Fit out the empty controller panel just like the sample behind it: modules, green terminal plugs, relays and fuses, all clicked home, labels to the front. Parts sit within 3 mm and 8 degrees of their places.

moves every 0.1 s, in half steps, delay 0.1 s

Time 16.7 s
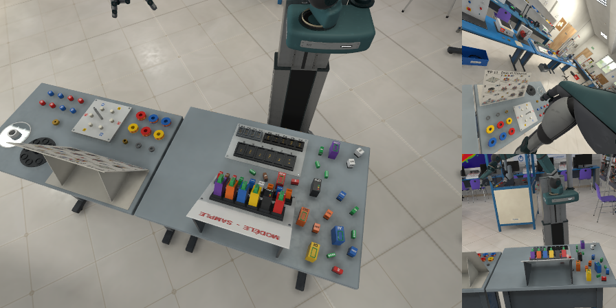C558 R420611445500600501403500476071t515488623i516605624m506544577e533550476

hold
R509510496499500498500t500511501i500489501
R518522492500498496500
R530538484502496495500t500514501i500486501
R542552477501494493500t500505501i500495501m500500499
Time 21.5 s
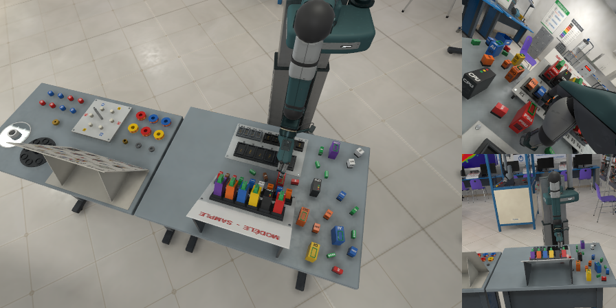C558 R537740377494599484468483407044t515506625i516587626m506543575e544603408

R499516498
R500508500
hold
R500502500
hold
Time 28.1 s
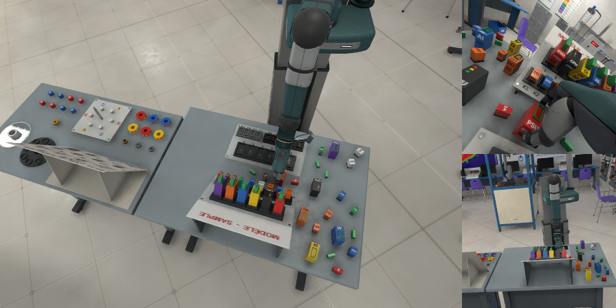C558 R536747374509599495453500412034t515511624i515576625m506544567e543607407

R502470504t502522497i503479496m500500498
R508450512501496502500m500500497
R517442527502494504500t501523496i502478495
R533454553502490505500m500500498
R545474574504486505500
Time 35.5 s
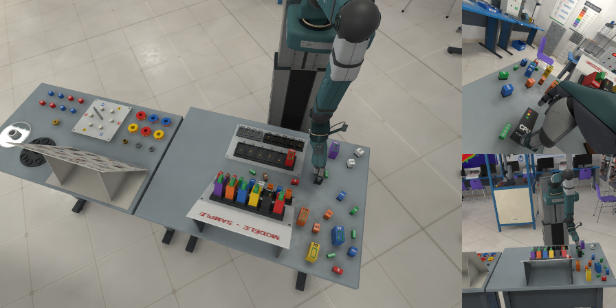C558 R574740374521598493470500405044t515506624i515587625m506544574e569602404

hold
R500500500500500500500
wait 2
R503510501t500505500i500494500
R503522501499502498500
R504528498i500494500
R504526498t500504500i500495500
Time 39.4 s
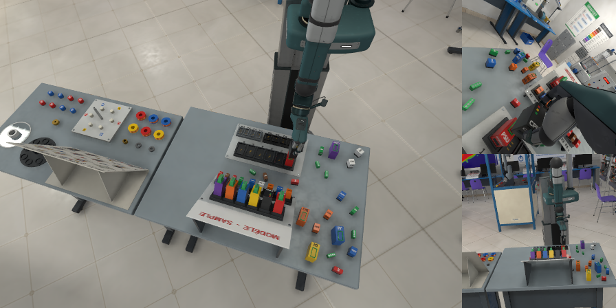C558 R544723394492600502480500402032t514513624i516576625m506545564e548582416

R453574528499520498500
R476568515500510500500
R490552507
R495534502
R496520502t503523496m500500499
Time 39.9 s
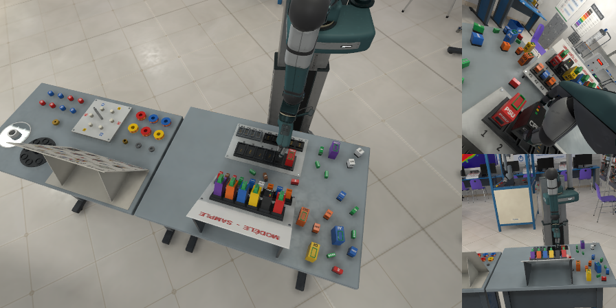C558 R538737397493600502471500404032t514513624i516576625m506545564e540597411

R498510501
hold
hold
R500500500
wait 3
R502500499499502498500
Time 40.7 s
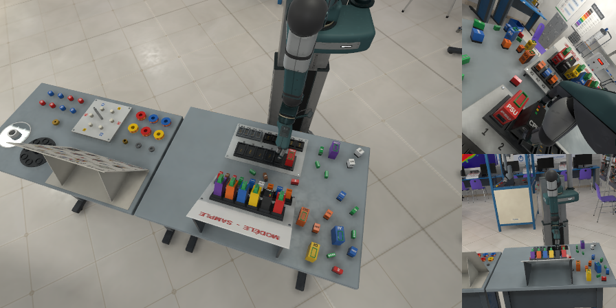C558 R537740398493600502471500404032t515513624i516576625m506545563e540600411

R502502499500504496500
R502504499
R502506499
R500506500
R500506500
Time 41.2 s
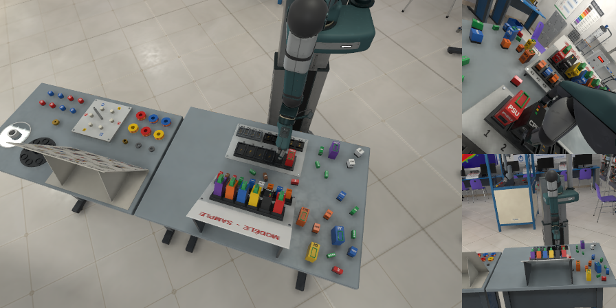C558 R538741397495600502469501405032t515513624i516576625m506545563e540601410

hold
hold
Rt503523496i501479495
hold
R500504500t504527495i502475494
R500512500t504534492i504469491
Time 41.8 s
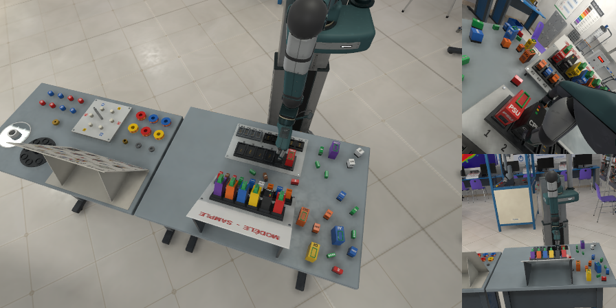C558 R538741397495600502469501405032t515513624i515576625m506545563e540601410

R498522501t504535492i505468491
R498530501
R498536501t503534491
R500530500
hold
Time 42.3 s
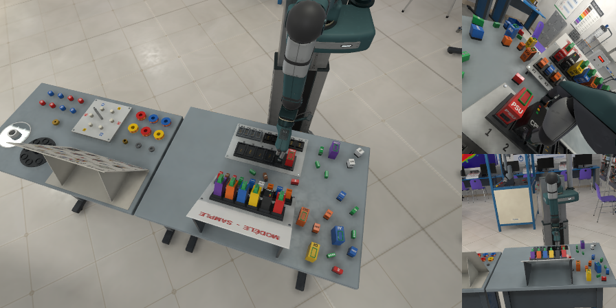C558 R537744397495600502469500405031t515514624i517576625m506545563e539605409

R502510499
R500498500
R502498499
R503498501500500500500
hold
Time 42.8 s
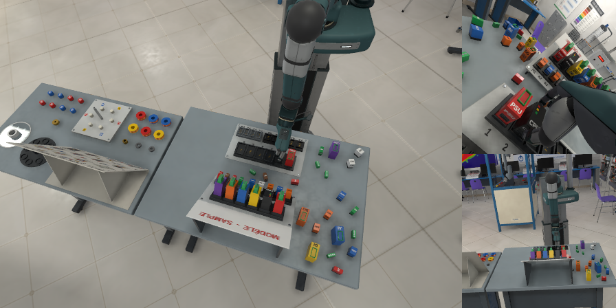C558 R537743397495600502469500405032t515514624i517576625m506545563e539604410

hold
Rt502526495i501475493
R502498499t500509499i500491499
R502496499t500499500i500501500
R500494500t500497500i501503500
R500484500t501496500i501505500
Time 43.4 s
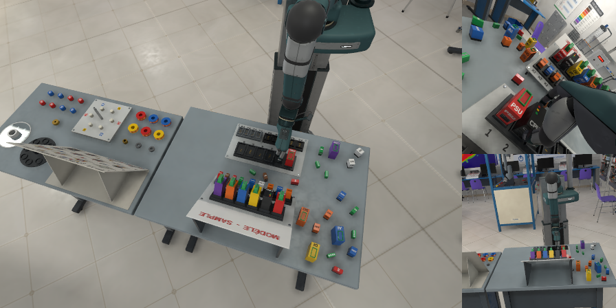C558 R538743397495600502469500405033t514512624i516577625m506545563e539604409

R501472497t501491500i500510500m500499505
R509460487498502496500t501494500i499508500m500498507
R516454468497502493500t500497500m500499509
R524462436496502491500t500501500m500500506
R526474407495500489500i499500500m500501504
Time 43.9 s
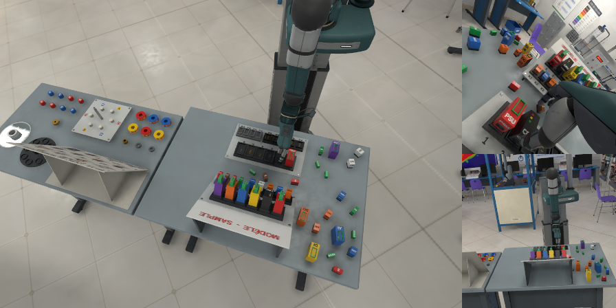C558 R539735394497600501468500405045t515505624i516587625m506543570e542595411

R528484386495500489500
R527490380496500491500
R525494377496500491500m500500501
R523496376496500491500
R523500376496502491500
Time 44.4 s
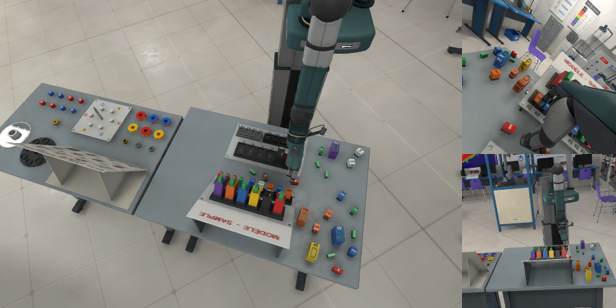C558 R547731362507600497468500405044t515506624i515588625m506544574e554593409

R520502375496502491500
R516502376497502493500
R516504376495504494500
R514506375494506492500
R513510378497506493500
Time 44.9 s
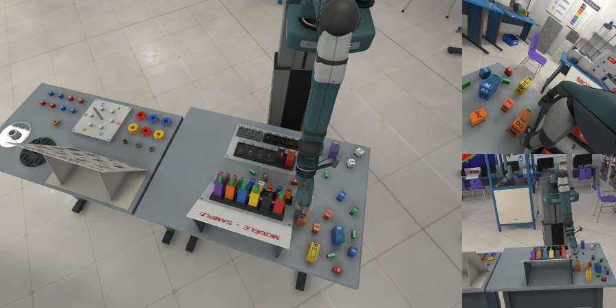C558 R552732332514599495466500406044t515506624i515588625m506544574e558603405

R509514388497506493500
R506518403495506494500
R503522424496506495500
R502524442496504495500
R501524464
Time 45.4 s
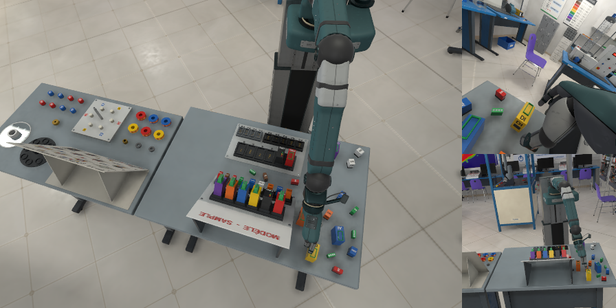C558 R555735305520598492461501408044t515506624i515588625m506544574e560625401

R500522480
R499516492
R499510498
R500504500
hold
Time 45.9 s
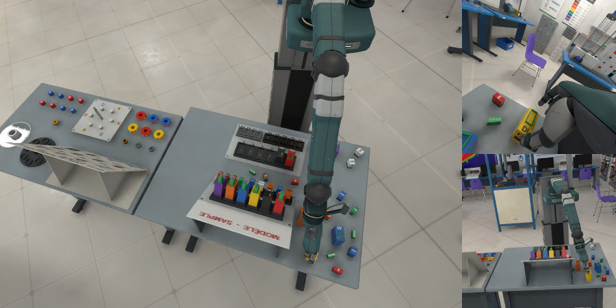C558 R555740299521597491460500408044t515506624i515588625m506544574e561636402

hold
hold
hold
R498512501t500506500i500495500
R500524500
R500530500i500495500
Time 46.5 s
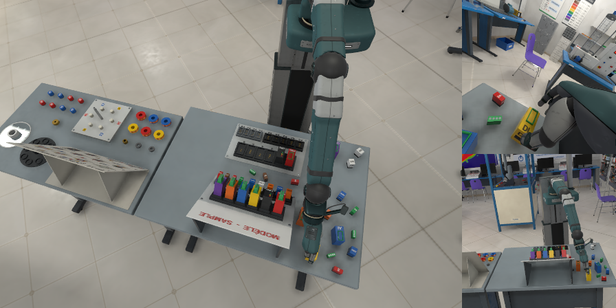C558 R555742299521597491460500408040t515509624i515585625m506544574e561637402

R501526497t500504500i500495500
R502518499t500504500i500495500
R502510499t500504500i500495500
Rt500500501i500499500
R500504500t501504500i501495499m500500498
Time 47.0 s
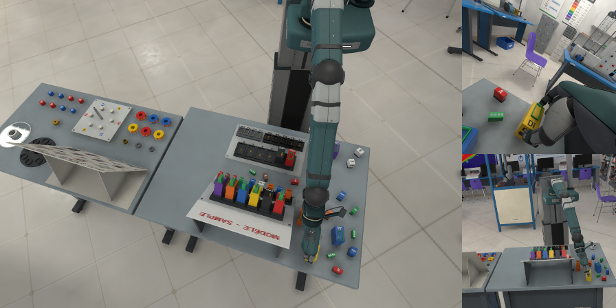C558 R556746299521597491460500408033t515513624i515579626m506544574e561645403

R500504500m500500497
R501506502t500506500i500495500m500500497
R503504501504488509500i500495500m500500497
R505504502508474518500m500500497
R506504504508468523500m500500497
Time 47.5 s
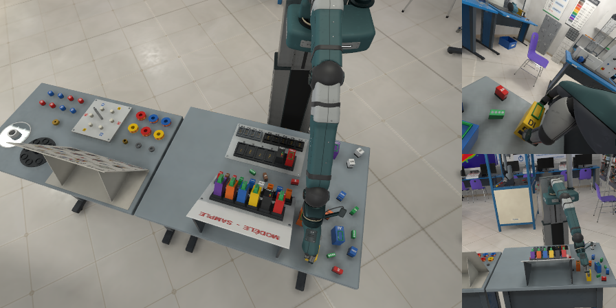C558 R556747299517598493465500406032t515514625i515579625m506544570e561646403

R507506506506466524500m500500497
R507506506504466524500
R507506506504464524500
R507506506503464525500
R508506507501464526500
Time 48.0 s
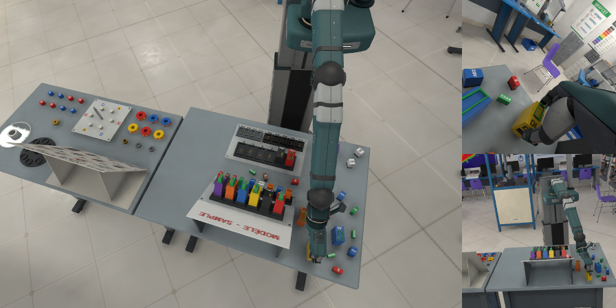C558 R556747300496600500495500400032t516514625i515579625m506544567e563647403

R508506507500466524500
R508506507498468525500
R505506506498472521500
R503506507499480516500
hold
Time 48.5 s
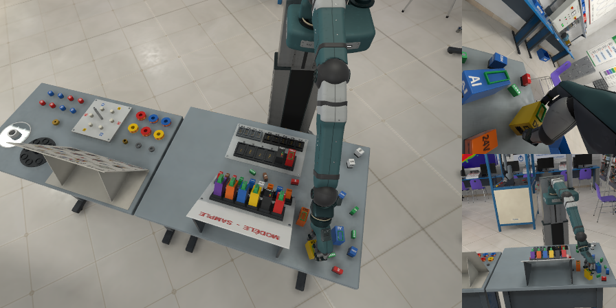C558 R557748302477597494523500403032t515514625i515579625m506544567e564643402

R501504502499496503500
hold
hold
R499488503t499507499i501492500
R497470503t500514498i502485498
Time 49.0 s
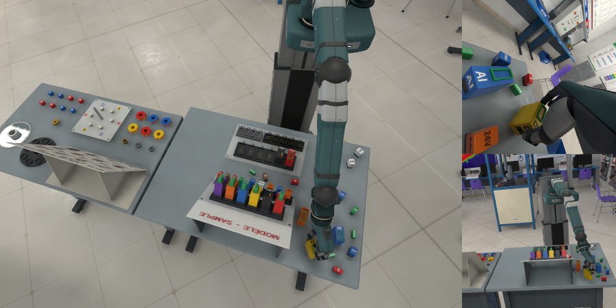C558 R557748302475596493526500403032t515514625i515579625m506544567e565642402

R494446505t501521496i503478496m500501498
R489426514500502500500
R481408531502506499500t502523495i502477495m500501498
R474400554501508497500t502522496m500500498
R467410583503510497500m500500498
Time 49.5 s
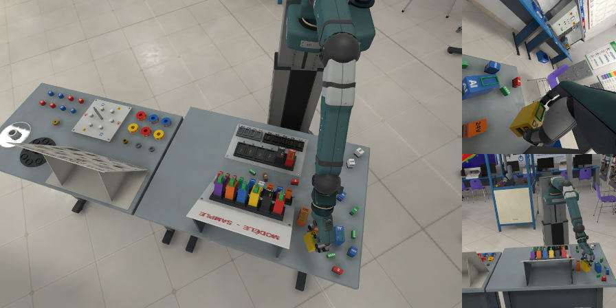C558 R554727308475597493523499403031t515515624i516578625m507545564e563614402

R464428609503514497500
R460450624502516495500
R458468631502516495500
R457482634503516497500
R459488637503518497500
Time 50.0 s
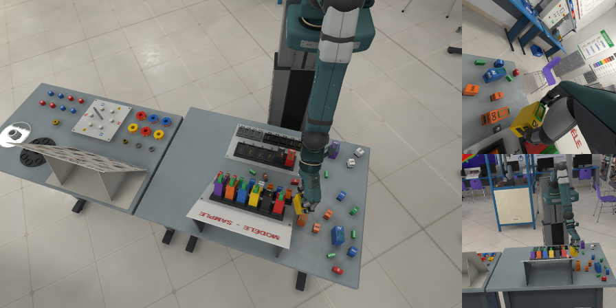C558 R545716336478597496511499401031t515515624i515578625m507545563e558590409

R459494637503520497500
R459500637503520497500
R459508637503522497500
R458516635502524495500
R457528634502526495500
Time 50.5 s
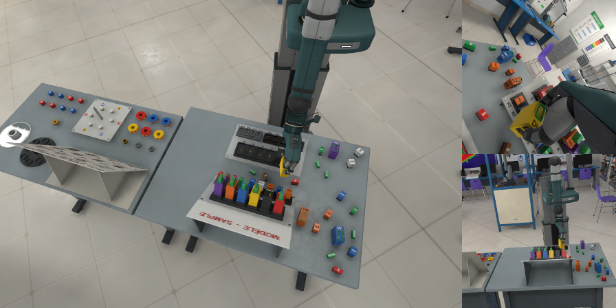C558 R535715372481598501493499400031t515515624i515578625m507545563e550577418

R459540628500526496500
R467558605501524497500
R474572578501520497500
R484574547501512497500
R491566524500506500500
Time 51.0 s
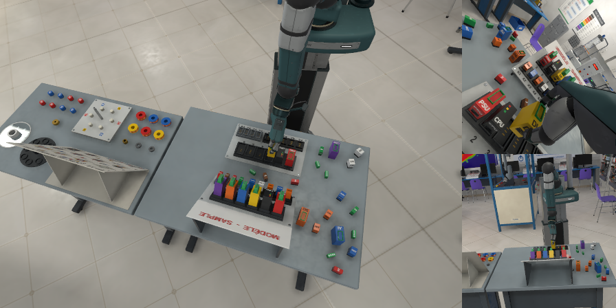C558 R528729399485599504472500404031t515515624i515578625m507545563e537587418

R494548511
R496534506
R498520501
R500510500
hold
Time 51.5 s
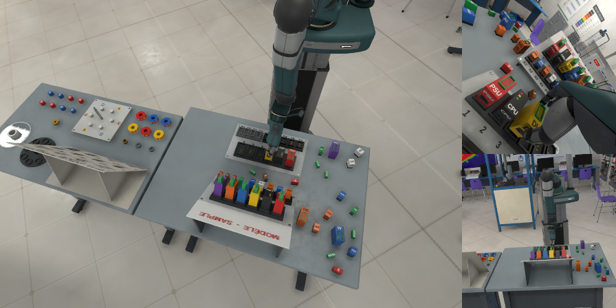C558 R527740401485599504471500404031t515515624i515578625m507545563e532600414

hold
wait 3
R500500500497502499500
R501500502496504500500
R501502502
R501504502
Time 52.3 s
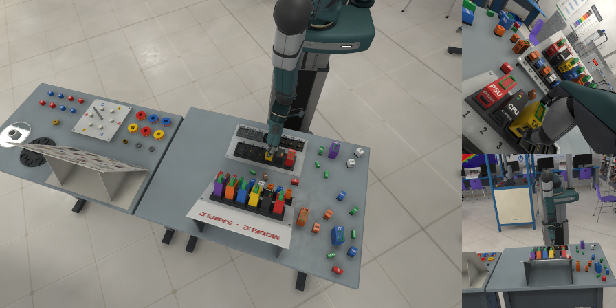C558 R527740401485599503470498405031t515515624i515578625m507545563e532601414

R500506500t503522496
R500508500
hold
hold
hold
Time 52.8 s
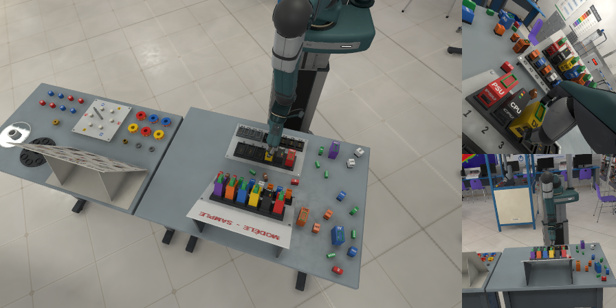C558 R527741401485599503470498405031t516515624i515577625m507545563e532603413

R500512500t503532492i503470492
R500522500t503534491i503468491
R502530499i504468491
R502536499500500500500
R502532499
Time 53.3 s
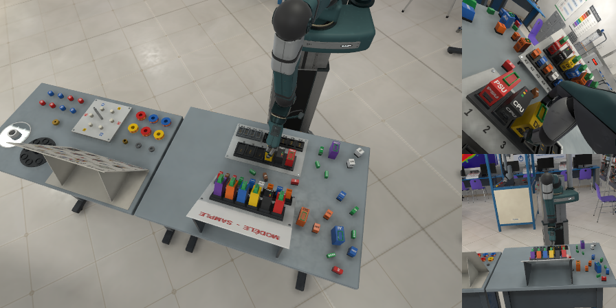C558 R527744401485599502470497405031t514515624i514577625m507545563e531606413

R500522500
R500510500
R500496500
R500496500
hold
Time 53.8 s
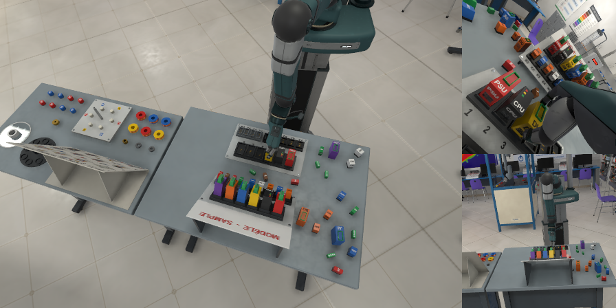C558 R527744401485599502470498405031t515514624i515577625m507545563e531605413

hold
R500498500t501518497i502483497
R500496500t500499500i500499500
Rt500498500i500502500
R500494500t500496500i500504500
R502484499t500491500i500510500m500499503
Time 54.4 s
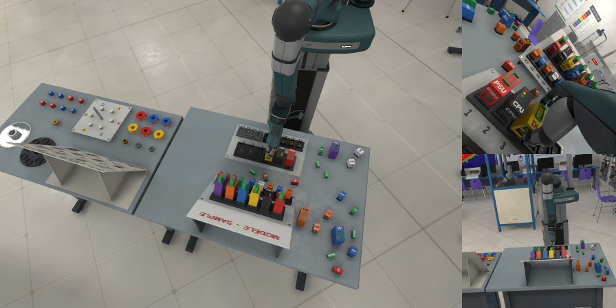C558 R527743401485599502470498405035t515512624i515579625m507545563e531605413

R505474496m500500506
R512464479499498498500t500496500i500505500m500500506
R523460459498496496500t500501500m500500506
R538464434499492492500m500499505
R551472413499488492500m500499504
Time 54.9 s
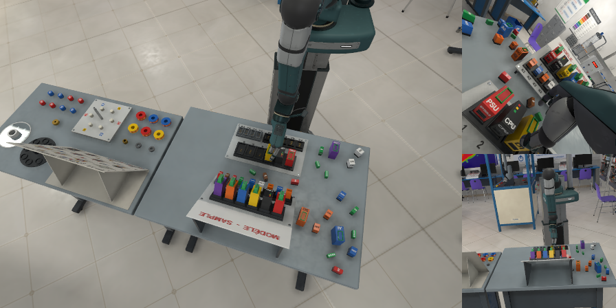C558 R531735395488599501472497404045t515505624i515588625m507544571e536597414

R561480398499486492500
R566486389498486490500
R568492388498488490500
R568494388498490490500
R569496390499490492500
